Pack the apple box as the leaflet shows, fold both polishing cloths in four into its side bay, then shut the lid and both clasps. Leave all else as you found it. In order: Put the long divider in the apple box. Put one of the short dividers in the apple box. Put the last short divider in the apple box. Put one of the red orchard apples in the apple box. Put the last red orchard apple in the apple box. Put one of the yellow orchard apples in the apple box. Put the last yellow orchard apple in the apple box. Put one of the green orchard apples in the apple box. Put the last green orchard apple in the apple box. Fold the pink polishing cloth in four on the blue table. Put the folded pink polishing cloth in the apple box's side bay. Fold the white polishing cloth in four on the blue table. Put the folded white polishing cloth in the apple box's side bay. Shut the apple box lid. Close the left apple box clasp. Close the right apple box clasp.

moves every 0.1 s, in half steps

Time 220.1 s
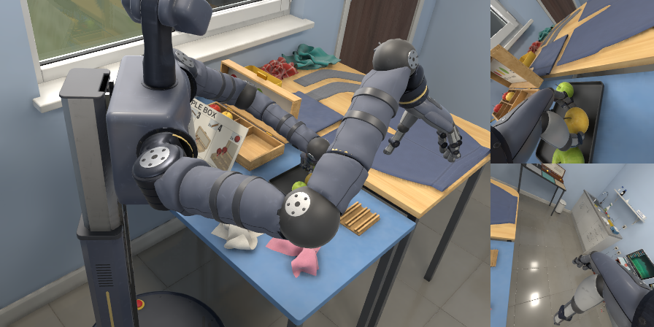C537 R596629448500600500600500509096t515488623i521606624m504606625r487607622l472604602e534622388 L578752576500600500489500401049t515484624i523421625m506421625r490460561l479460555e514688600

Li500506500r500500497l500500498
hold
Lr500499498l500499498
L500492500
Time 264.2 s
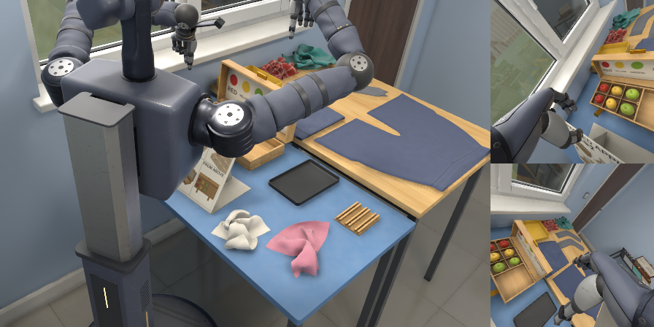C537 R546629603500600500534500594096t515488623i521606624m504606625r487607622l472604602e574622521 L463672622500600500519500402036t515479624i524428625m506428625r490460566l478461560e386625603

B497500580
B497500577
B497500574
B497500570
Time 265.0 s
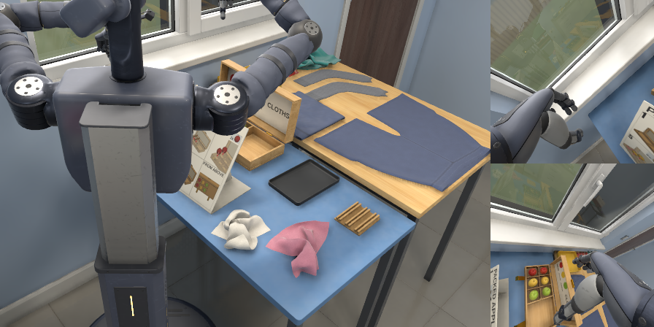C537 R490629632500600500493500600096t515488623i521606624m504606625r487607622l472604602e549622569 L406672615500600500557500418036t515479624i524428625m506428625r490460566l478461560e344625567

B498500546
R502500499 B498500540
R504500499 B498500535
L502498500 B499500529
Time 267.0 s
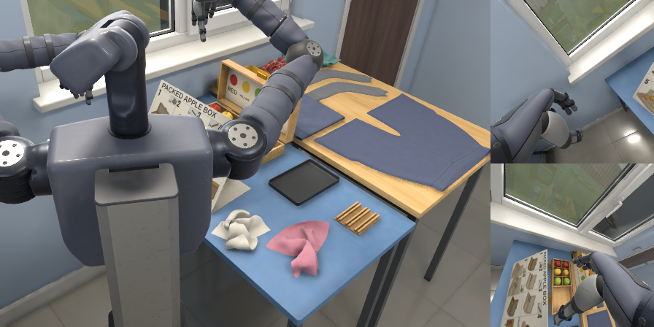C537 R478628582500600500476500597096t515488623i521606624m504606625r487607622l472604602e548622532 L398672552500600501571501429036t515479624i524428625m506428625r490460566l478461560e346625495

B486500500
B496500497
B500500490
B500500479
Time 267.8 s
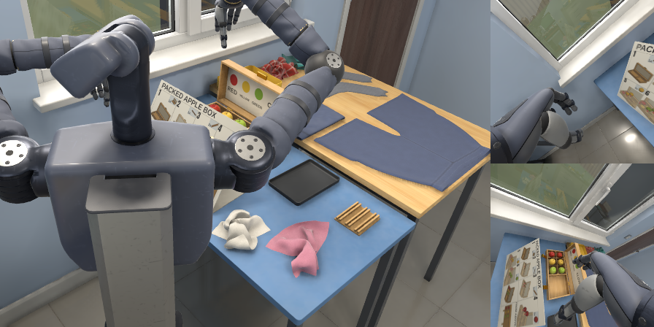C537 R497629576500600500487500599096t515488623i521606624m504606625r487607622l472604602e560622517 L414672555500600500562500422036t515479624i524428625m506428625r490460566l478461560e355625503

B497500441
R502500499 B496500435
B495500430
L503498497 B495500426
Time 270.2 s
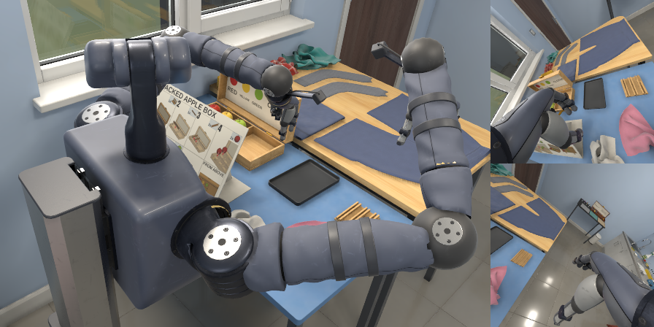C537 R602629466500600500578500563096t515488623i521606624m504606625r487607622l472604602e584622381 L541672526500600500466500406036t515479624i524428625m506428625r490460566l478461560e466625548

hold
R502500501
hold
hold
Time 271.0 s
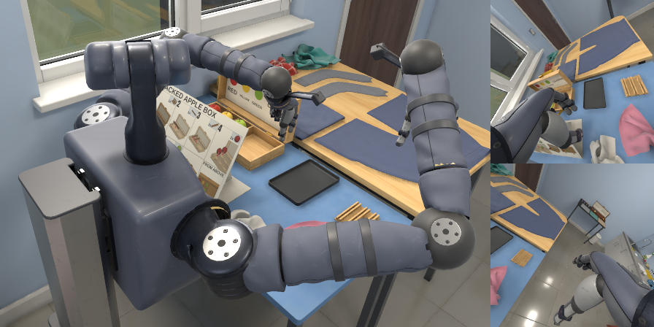C537 R602631466500600500578500563096t515488623i521606624m504606625r487607622l472604602e584624381 L540674526500600500466500406036t515479624i524428625m506428625r490460566l478461560e465627548

R500548500e501546498 L500548500e500546500
R500556500e501550496 L500556500e501552502
R500550500e501546498 L500550500e500546500
R500544500e500544500 L500544500e500542500
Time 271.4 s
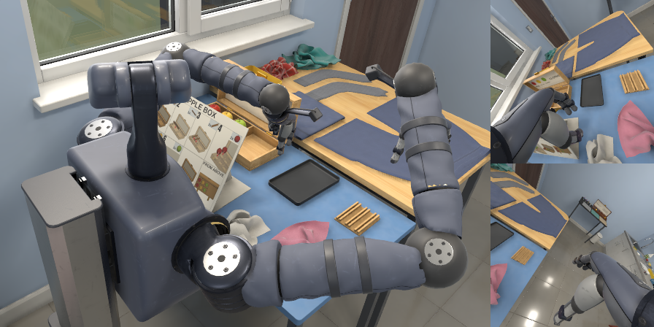C537 R602642466500600500578500563096t515488623i521606624m504606625r487607622l472604602e584634381 L541686526500600500466500406036t515479624i524428625m506428625r490460566l478461560e466638548

R498540499e500542500 L498540499e500542500
R498538499e500540500 L498538499e500540500
R500532500e499536502 L500532500e500536500
R500522500e499530504 L500522500e499528498
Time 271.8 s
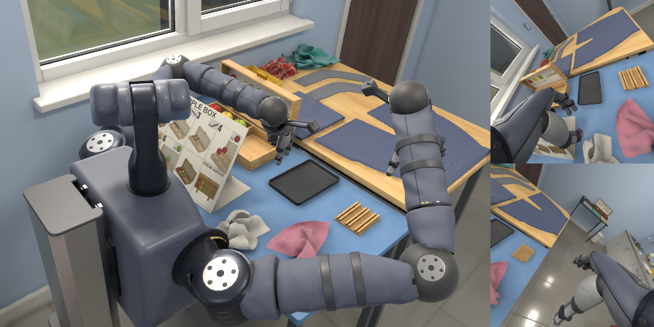C537 R602650466500600500578500563096t515488623i521606624m504606625r487607622l472604602e584643381 L541694526500600500466500406036t515479624i524428625m506428625r490460566l478461560e466646549

R500508500
hold
hold
hold
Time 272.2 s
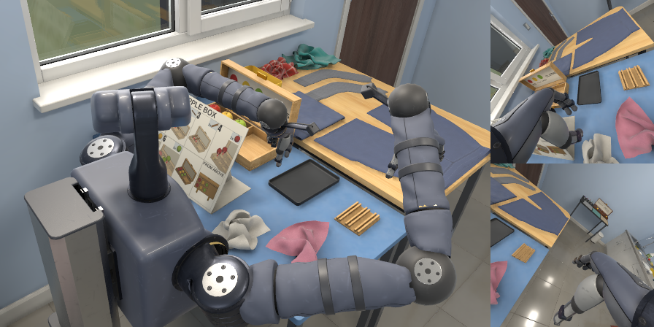C537 R602651466500600500578500563096t515488623i521606624m504606625r487607622l472604602e584645381 L541695526500600500466500406036t515479624i524428625m506428625r490460566l478461560e465648548

hold
E496500
E478501
E449502
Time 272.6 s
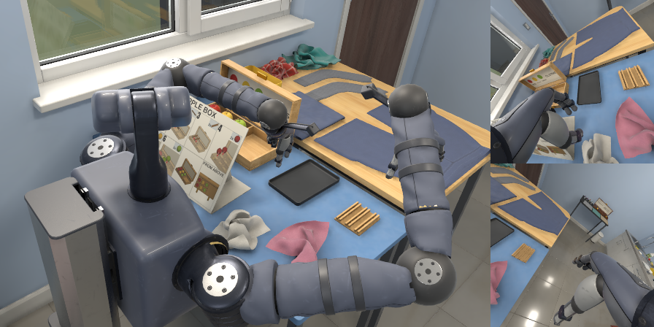C537 R602651466500600500578500563096t515488623i521606624m504606625r487607622l472604602e584645381 L541695526500600500466500406036t515479624i524428625m506428625r490460566l478461560e465648548

E415503
E385505
E364506
E354506
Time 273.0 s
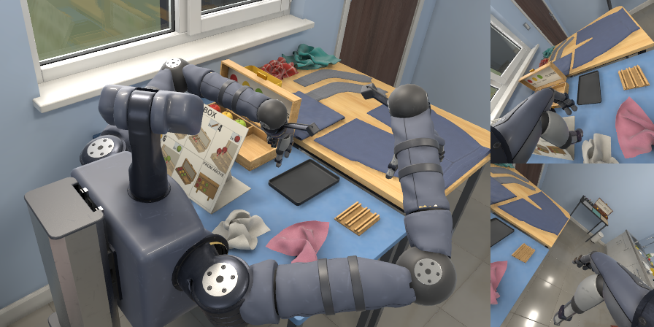C537 R602651466500600500578500563096t515488623i521606624m504606625r487607622l472604602e584645381 L541695526500600500466500406036t515479624i524428625m506428625r490460566l478461560e465648548

E355506
E369506
E393505
E426503
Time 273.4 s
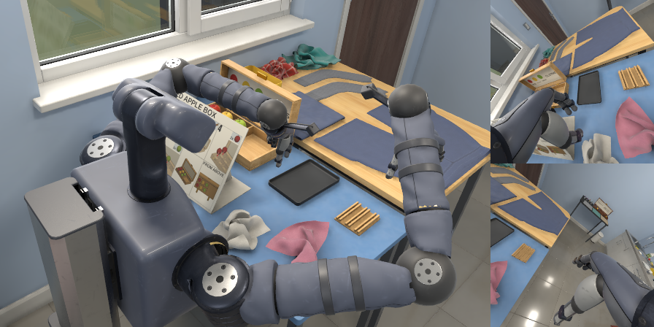C537 R602651466500600500578500563096t515488623i521606624m504606625r487607622l472604602e584645381 L541695526500600500466500406036t515479624i524428625m506428625r490460566l478461560e465648548

hold
hold
hold
hold
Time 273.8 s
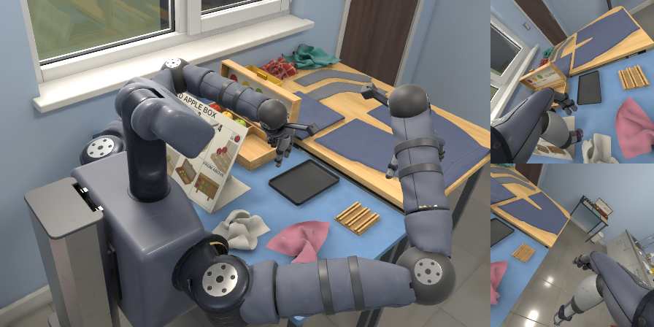C537 R602651466500600500578500563096t515488623i521606624m504606625r487607622l472604602e584645381 L541695526500600500466500406036t515479624i524428625m506428625r490460566l478461560e465648548

hold
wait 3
Ri501500500r500494501l500499500
Ri502500500m501500500r500467498l502482507
Rm502500500r502439474l505451500
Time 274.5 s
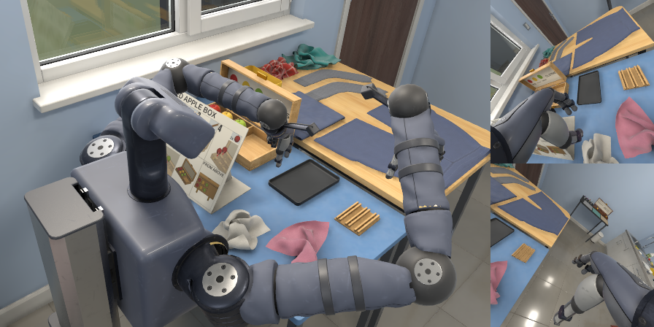C537 R602651466500600500578500563096t515488623i523605624m505606625r487582622l473592607e584645381 L541695526500600500466500406036t515479624i524428625m506428625r490460566l478461560e465648548

Ri502500500m502500500r502446453l507438474
Rr504472453l505458454
Rr501494474l503486462
Rr500499492l500501483
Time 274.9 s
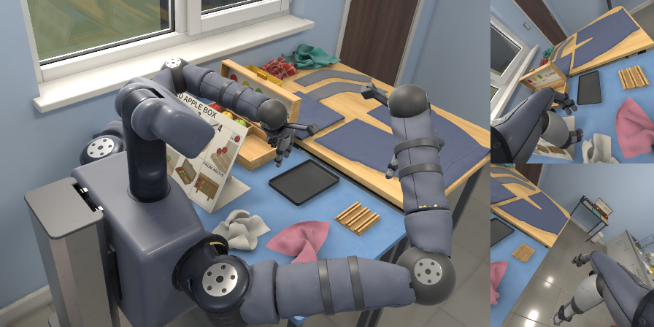C537 R602651466500600500578500563096t515488623i524605624m506606625r490540571l478538564e584645381 L541695526500600500466500406036t515479624i524428625m506428625r490460566l478461560e465648548

Rr500500495l501501494
R498514506500496500500t500507501i500490501m500492500 L500508497500502500500
R494540521500490500500t500512501i500485501m500488500 L500526490500508500500
R490562533500486500500t500512501i500487500m500488500l500500499 L501542486500512500500
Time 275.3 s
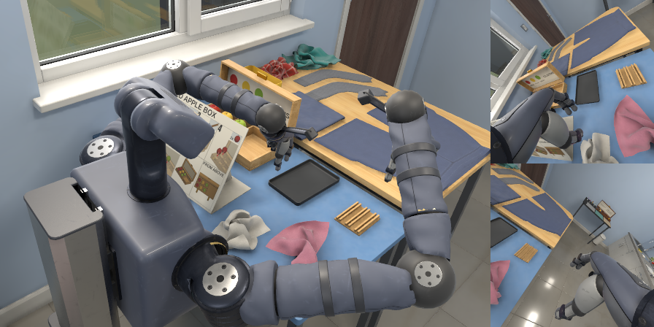C537 R601657469500600500574500567083t515497624i524593626m506597625r490540567l479539560e585647382 L540698524500600500462500407036t515479624i524428625m506428625r490460566l478461560e466649549

R491570538500484500500t500512500i500489500m500488500 L504546485500514500500
R489572537500484500500t500513500i500488500m500488500 L502546484500514500500
R489570537500484500500t500513500i500488500m500488500 L501546483500514500500
R487570536500484500500t500512500i500488500m500488500 L499546484500514500500
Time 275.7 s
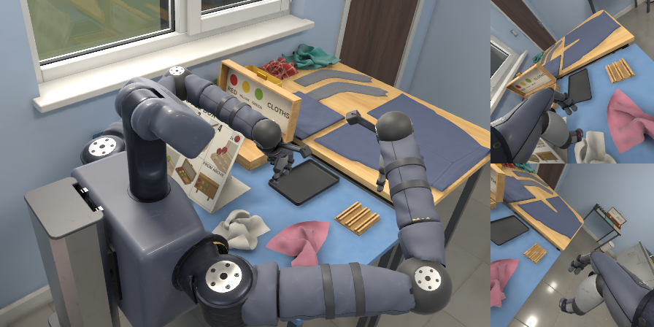C537 R599672477500600499566500575053t515512624i524578625m506582625r490540567l479539560e586654384 L541708521500600500453500412036t515479624i524428625m506428625r490460566l478461560e466654549

R490570535502484501500t500511500i500495500m500489500 L501546486500514500500
R490570535502484501500t500502500i500496500m500495500 L502546484500514500500e504520501
R489568537501484498500t500502500m500496500 L502544484500514500500e506518499
R487568536501482498500i500498500 L502544484500514500500e506520499
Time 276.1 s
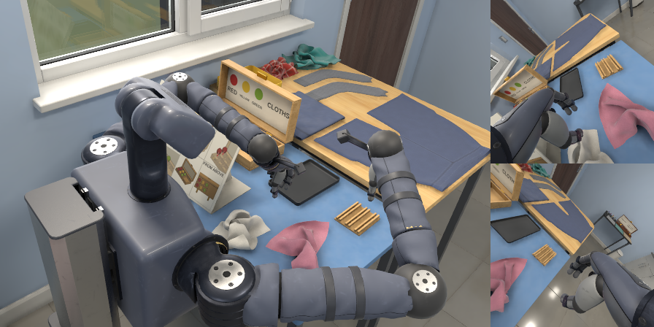C537 R596687485500600500556500583040t515518624i524573625m506573625r490540567l479539560e588661387 L541718518500600501444500417036t515479624i524428625m506428625r490460566l478461560e467659550

R487568536500482500500t501512498i499494499m500494498r500501498l500500498 L502544484498512499500e506524499
R488568539500484500500t500502500i500499500m500499500r500500499l501500500 L501546486498512499500e502522501
R483564542500484500500i500501500m500501500 L503542487500510500500
R480562543500484500500l500500501 L501538488500506500500
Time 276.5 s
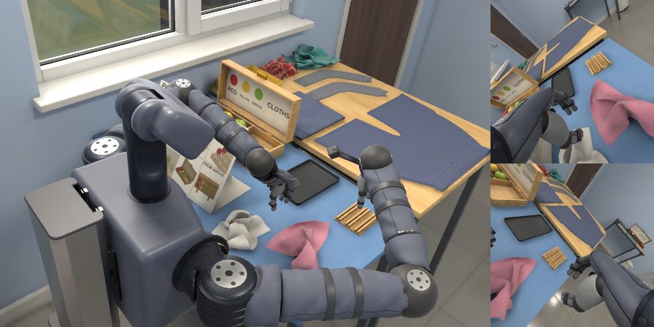C537 R593702494500600499545501589035t515522624i524571625m506571625r490540566l479539559e588668392 L542728514500600500437500422036t515479624i524428625m506428625r490460566l478461560e468664550

R479560544502482501500t500499500 L502530491
R479562544503482500500i500501500 L502530491
R477560546501484498500 L503530492
R477560546500484500500 L503530492
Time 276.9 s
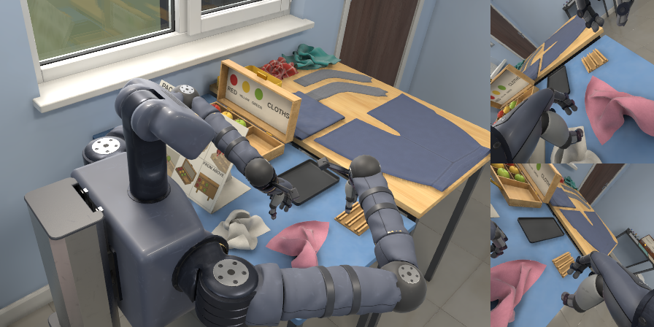C537 R588715504500600500533500594036t515522624i524572625m506572625r490540566l478539560e587674400 L543734513500600500437500422036t515479624i524428625m506428625r490460566l478461560e470668549

R477560546500482500500 L503528492
R477560546500482500500 L503528492
R479560544501482498500 L502530494
R479558540503486500500 L502530494e509512495
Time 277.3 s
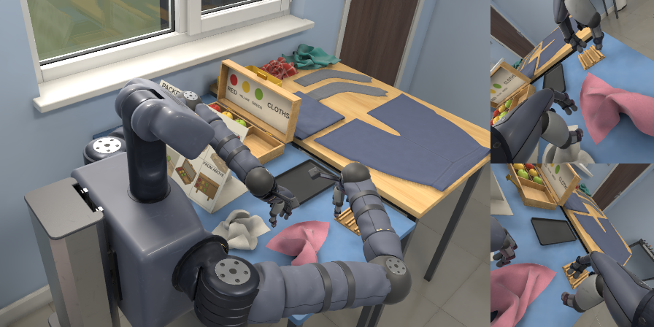C537 R584728513500600500520500598036t515522624i524572625m506572625r490540566l478539560e584681409 L543741511500600500437500422036t515479624i524428625m506428625r490460566l478461560e472672548

R483556532502490501500 L503528492
R486552525500494500500 L505528491
R488550516 L503530492
R489548511 L503528492
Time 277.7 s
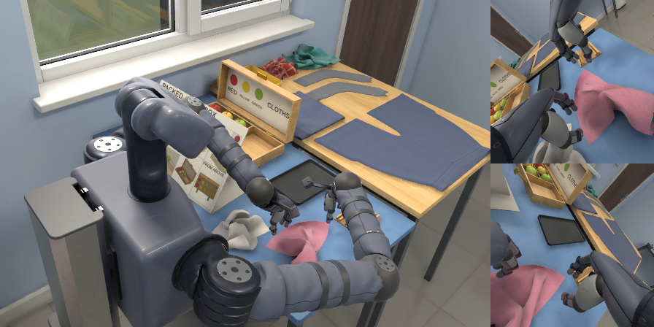C537 R581740518500600499516501599036t515522624i524572625m506572625r490540566l478539560e581686414 L544747509500600500437500422036t515479624i524428625m506428625r490460566l478461560e474675547

R491546511 L503528492
R491548511 L503528492
R491548511 L503530492
R494538508 L504524495
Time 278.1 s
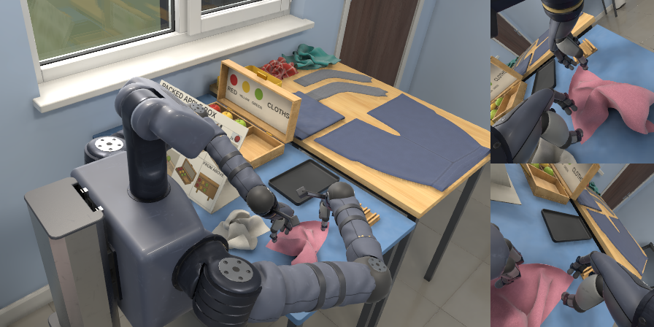C537 R579750521500600499516501599036t515522624i524572625m506572625r490540566l478539560e579691417 L545754508500600500437500422036t515479624i524428625m506428625r490460566l478461560e476680545

R496518505 L500512497
Le503494500
hold
hold
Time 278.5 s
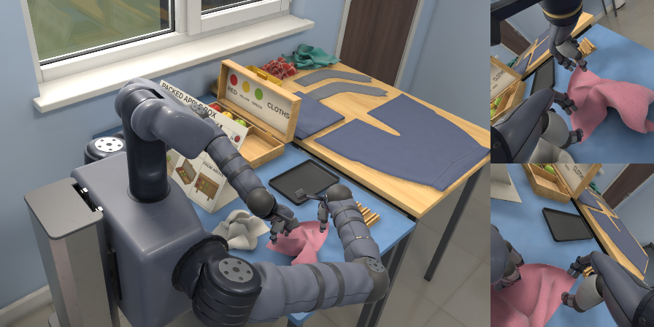C537 R579751521500600500517500599036t515522624i524572625m506572625r490540566l478539560e578693418 L545754508500600500437500422036t515479624i524428625m506428625r490460566l478461560e477680545

hold
hold
L499500502
hold
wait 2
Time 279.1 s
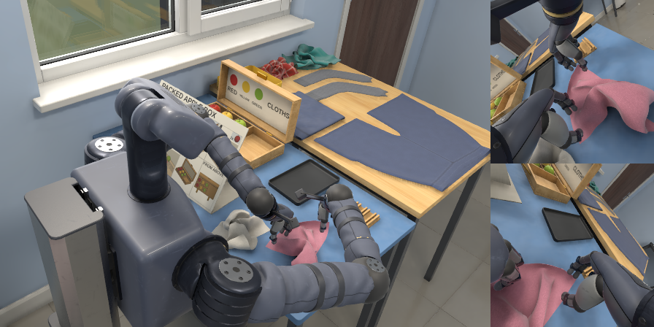C537 R579751521500600500517500599036t515522624i524572625m506572625r490540566l478539560e578693418 L545754508500600500437500422036t515479624i524428625m506428625r490460566l478461560e477680545

R500510500 L500506500
R500520500 L500512500
R500526500 L500514500
R500524500 L502514501
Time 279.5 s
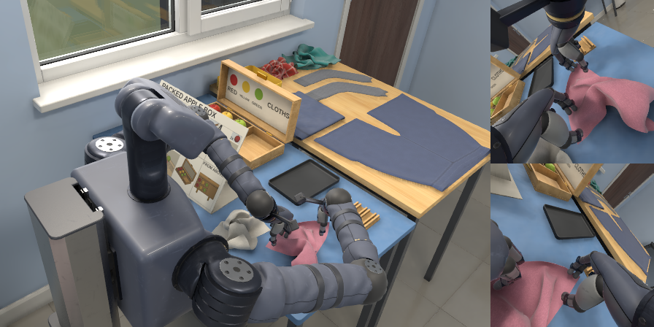C537 R579755521500600500517500599036t515522624i524572625m506572625r490540566l478539560e578694418 L545757508500600500437500422036t515479624i524428625m506428625r490460566l478461560e477681545

R498524499 L500514500
R498522499 L500512500
R500514500 L500508500
hold
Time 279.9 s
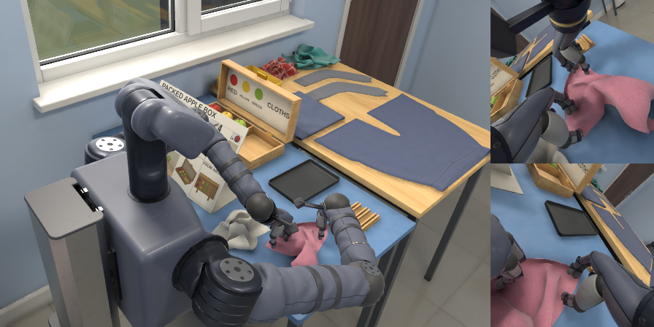C537 R579759521500600500517500599036t515522624i524572625m506572625r490540566l478539560e577696418 L545759508500600500437500422036t515479624i524428625m506428625r490460566l478461560e477683544

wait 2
R500500500 L500500500
R500504500 L500504500
R500506500 L500506500
R498506499 L498506499
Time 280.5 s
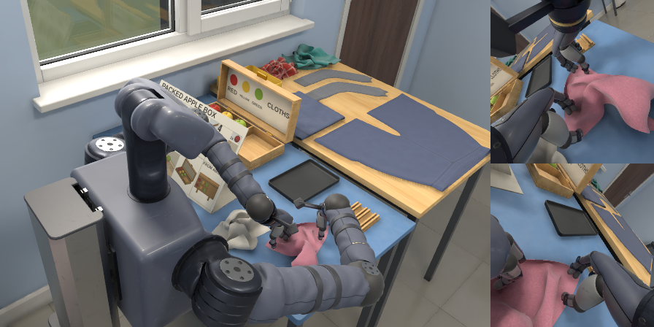C537 R579759521500600500517500599036t515522624i524572625m506572625r490540566l478539560e577696418 L545759508500600500437500422036t515479624i524428625m506428625r490460566l478461560e477683544

R498508499 L498506499
L500508500
R501508498
hold
R501510498 Li499499500m500499500
Rt500499500 Lt500501500
Rt500499501
Lt501501501
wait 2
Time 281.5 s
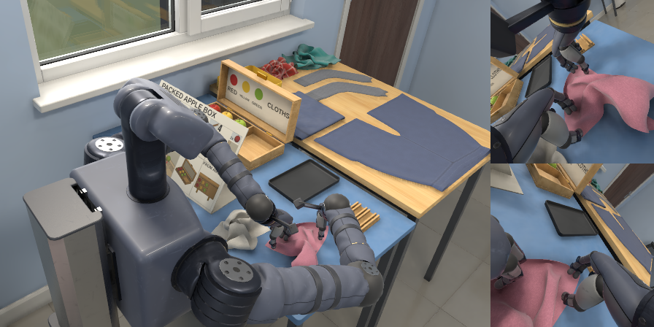C537 R579759521500600500517500599035t515522625i524572625m506572625r490540566l478539560e577697418 L545759508500600500437500422036t515478625i523427625m506427625r490460566l478461560e477683544

Rt500505500i500495500m500496500 Lt500495500i501504500m500505500
hold
R500510500t500506499i500495500m500496500 L499506502t500495500i500505500m500505500
Rt500506499i500495500m500496500 L500508503t501495500i500505500m500505500
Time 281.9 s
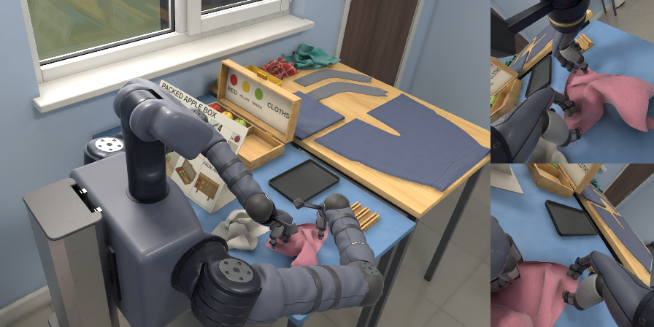C537 R579759521500600500517500599026t514526624i524567625m506568625r490540566l478539560e577696418 L545759508500600500437500423027t514475625i524432625m506433625r490460566l478461560e477683544

Ri500495500m500496500 Lt501495500i500505500m500505500
Ri500496500m500496500 Lt501495500i500505500m500505500
Rt500503500i500496500m500496500 Lt500494500i500505500m500505500
Ri500496500m500496500 Lt500495500i500505500m500505500
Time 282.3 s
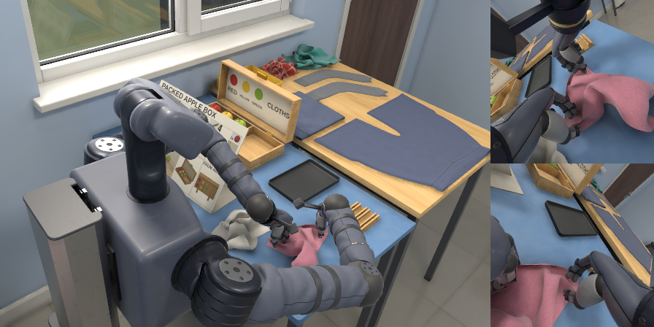C537 R579759521500600500517500599017t515530624i524562625m506562625r490540566l478539560e577697418 L545759508500600500437500422016t515470625i524439625m506439625r490460566l478461560e477683544

Rt500503500i500496500m500496500 L499506502t500494500i500505500m500505500
Rt500503500i500496500m500496500 L499508502t500494500i500505500m500505500
Rt500503500i500496500m500496500 L500508503t500494500i500506500m500505500
R501508498t501503500i500496500m500496500 Lt500494500i500506500m500506500
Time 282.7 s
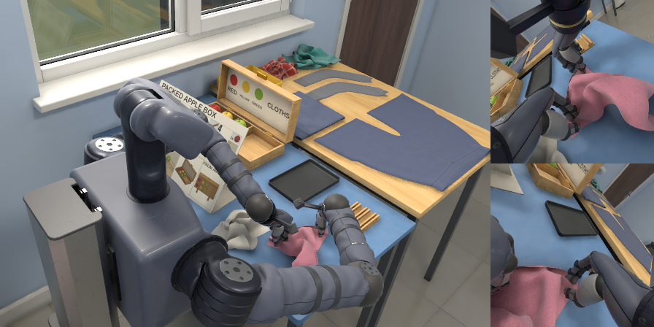C537 R579759521500600500517500599009t515533624i524556625m506557625r490540566l478539560e577697418 L545759508500600500437500422005t514464625i524445626m507445626r490460566l478461560e477683544

Rt501503500i500496500m500496500 Lt501493500i500506500m500506500
Rt500503500i500496500m500496500 Lt501492499i500506499m500506499
Rt500503500i500496500m500496500 Lt501495499i499506498m500507499
Rt500504500i500496500m500496500 Lt502482494i497508497m499508496r500500499l500500499
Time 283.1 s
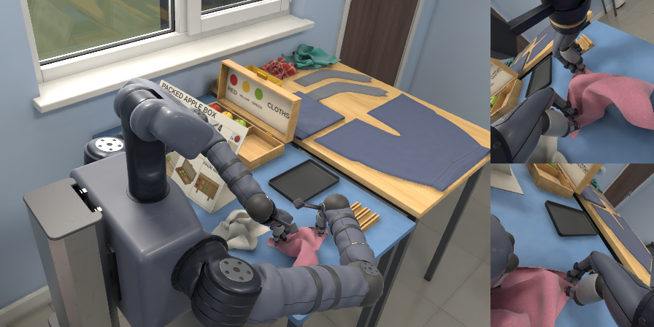C537 R579759521500600500517500599001t515536624i524552625m506553625r490540566l478539560e577697418 L545759508500600500437500422000t514463626i524450626m507449627r490460566l478461560e477683544

Rt500504500i500496499m500496500 Lt504469487i495513494m498514492r500500497l501500497
R501510498t500505500i500495499m500495500 L498508499t506459479i494518491m497518488
Rt500502499i499498499m500499499 Lr500500497l501500497
R501510498t501516495i497492497m499493496r500501499l500500499 Lr500500497
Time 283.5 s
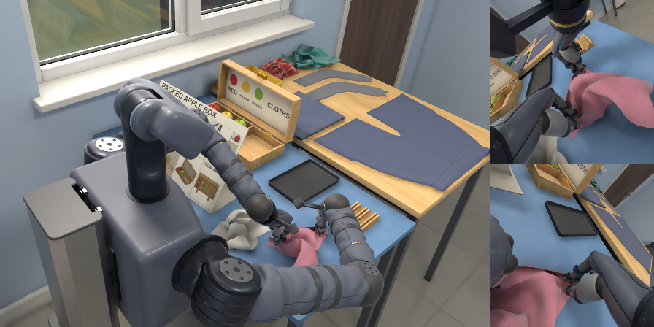C537 R579759521500600500517500599000t515535625i524549625m506551626r490540566l478539560e577696418 L545759508500600500437500422000t514462626i524451625m506449626r490460562l479460556e477683544

Rt503529488i495486494m499487493r500500497l501500497 L499508502i495517492r500500497l500500498
R502508497t505538481i495483492m498482490 Lm498518489r500500497l500500498
Rr500500497l501501497 L500508500r500500497l500499498
Rr500500497l501501497 Ll500499498
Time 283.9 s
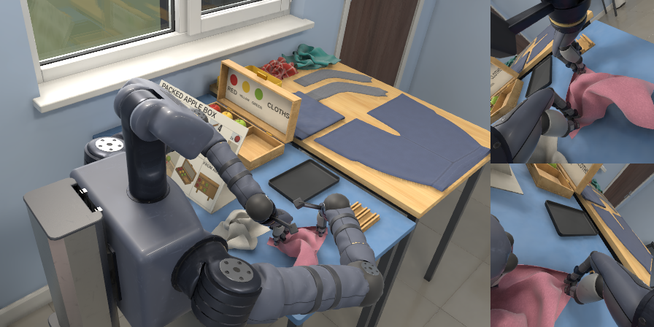C537 R579759521500600500517500599000t514536625i522549625m507550626r490540562l479540556e577696418 L545759508500600500437500422000t514462626i523451625m506449626r491460559l479460554e477683544

Rm498483489r500500497 Lr500499498l500499498
Rr500500497l500500498 Ll500499498
Ri496482491r500501497l500500498 L500510500
Rl500500498 Lr499499499l500499499
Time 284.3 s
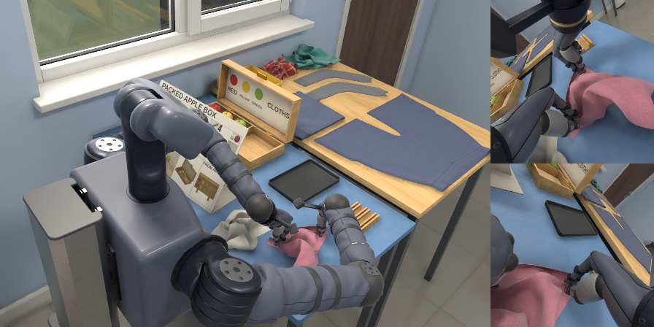C537 R579759521500600500517500599000t514536625i523549625m507550626r490540558l479540553e577696418 L545759508500600500437500422000t514462626i523451625m506449626r491459557l478459551e477684544

R500510500r500501498l500501498 L500508500
Lr499499499
Rr500501499 Lr500498499
Rl500501499
Rr499501499
R501510498r499501499
Rr500501499
L500510500
hold
L500508500
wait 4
R501498498 L500496500
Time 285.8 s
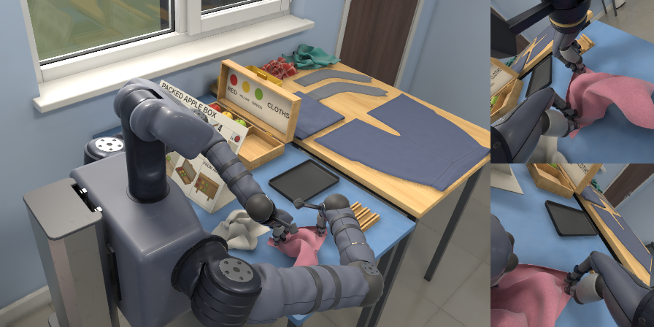C537 R579759521500600500517500599000t514536625i523550626m507550626r490543556l478542551e577697418 L545759508500600500437500422000t514462626i523451625m506449626r490457556l478458551e477684544

R501484498 L500482500
R503472500 L500470503
R502464497 L500466503500502500500
R503460490502502501500 L500462503500512500500
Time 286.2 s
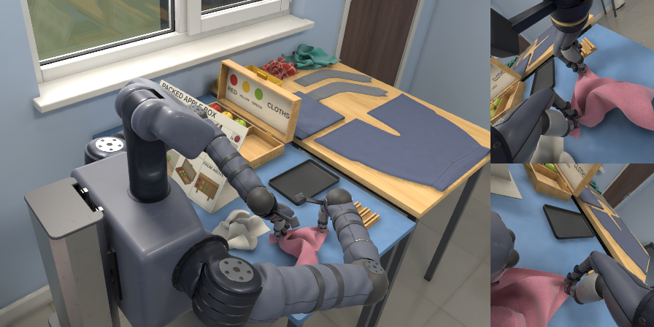C537 R579753520500600500517500599000t514536625i523550626m507551626r490543556l478542551e578694417 L545753508500600500436500424000t514460625i523452625m506449626r490457556l478458551e476681545

R507456485502504501500 L504456505500520500500e485462513
R509454485500506500500 L505454506500522500500
R509454485500508500500 L504454505500524500500
R507454485500508500500 L502454507500524500500
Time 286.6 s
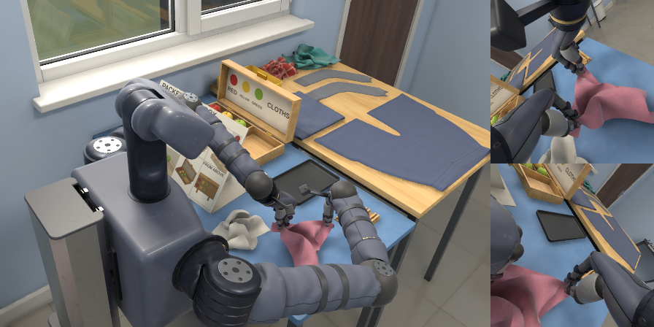C537 R581743517500600501522499598000t514536625i523550626m507551626r490543556l478542551e581689413 L546743510500600500423500436000t514460625i523452625m506449626r490457556l478458551e472673548

R508456483497508500500 L504452508500524500500
R509454482499510502500 L505454509500524500500
R509454479500510500500 L507454511500526500500e474462510
R507454478500510500500 L507454511500528500500
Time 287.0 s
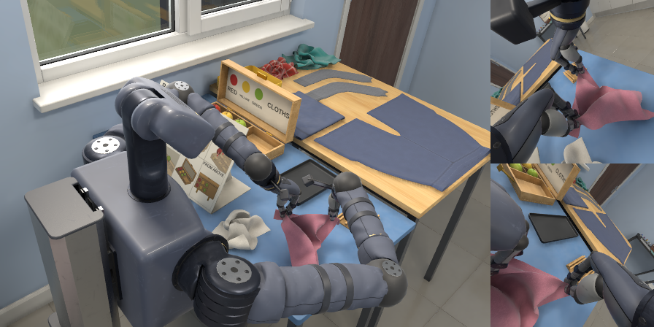C537 R583735513500600500528500596000t514536625i523550625m507551626r490543556l478542551e583684409 L547734512500600500414500449000t514460625i523452625m506449626r490457556l478458551e466666551

R507454478500512500500 L507454511500528500500
R507454478500512500500 L507454511499528502500
R507454478500510500500 L507452510500528500500
R507454478499510502500 L507454511500528500500
